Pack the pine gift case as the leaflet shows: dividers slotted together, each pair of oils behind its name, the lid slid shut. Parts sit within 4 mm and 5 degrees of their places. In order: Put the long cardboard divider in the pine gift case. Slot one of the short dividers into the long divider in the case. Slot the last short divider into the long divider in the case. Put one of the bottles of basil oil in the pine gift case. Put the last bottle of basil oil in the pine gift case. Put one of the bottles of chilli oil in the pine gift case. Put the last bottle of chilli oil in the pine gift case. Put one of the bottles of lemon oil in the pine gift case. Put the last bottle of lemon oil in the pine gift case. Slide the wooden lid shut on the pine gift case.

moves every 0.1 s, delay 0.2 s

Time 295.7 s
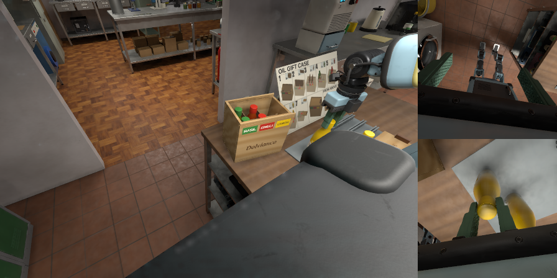C544 R604604374500600500596500529028e621521304 L421515294500600501584500555110e393497232 E467544

R500455500
R500451499
R499448500
R499446500
R498446501
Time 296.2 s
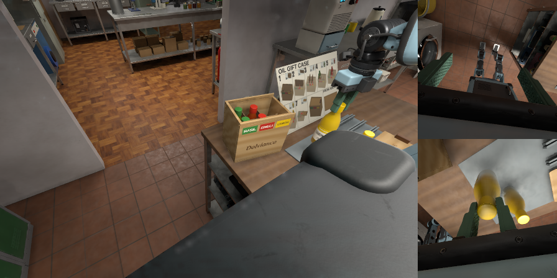C544 R604584374500600500596500529028e619513300 L421515294500600501584500555110e393497232 E467544

R493448504501503500500
R486453508500507500500
R475464514500512500500
R466477519501515500500
R463489521501517500500
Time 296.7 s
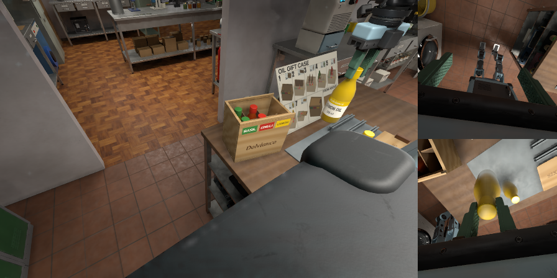C544 R601556376500600499597500525028e614503300 L421515294500600501584500555110e393497232 E467544

R462495522501518500500
R462498521501517500500
R462498521501517500500
R463498521500518500500
R463498521500518499500
